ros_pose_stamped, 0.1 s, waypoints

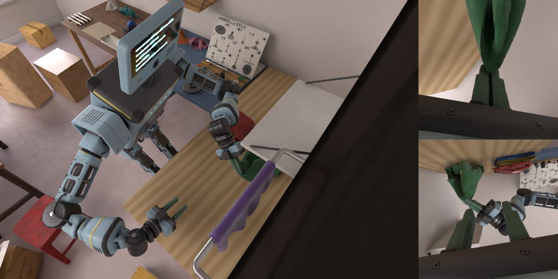R 457 -325 953, 21 94 -27, -98 20 -6, 40. L 609 -79 958, 64 -35 -69, 77 21 61, 2. Base. Camera 745 -542 1854, -30 50 -81, 88 47 -4
right_pose: {position: {x: 0.4565, y: -0.3246, z: 0.9529}, orientation: {x: -0.518, y: 0.607, z: 0.363, w: 0.480}}
right_gripper: {position: 0.0401}
left_pose: {position: {x: 0.6086, y: -0.0787, z: 0.9577}, orientation: {x: 0.621, y: 0.676, z: 0.095, w: 0.385}}
left_gripper: {position: 0.0022}
base: {forward: 0.0000, left: 0.0000, turn_left: 0.000}

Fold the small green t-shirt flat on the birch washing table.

right_pose: {position: {x: 0.4563, y: -0.3240, z: 0.9532}, orientation: {x: -0.518, y: 0.607, z: 0.363, w: 0.481}}
left_pose: {position: {x: 0.6083, y: -0.0779, z: 0.9583}, orientation: {x: 0.621, y: 0.676, z: 0.094, w: 0.386}}
left_gripper: {position: 0.0000}
base: {forward: -0.0128, left: -0.0177, turn_left: -0.098}
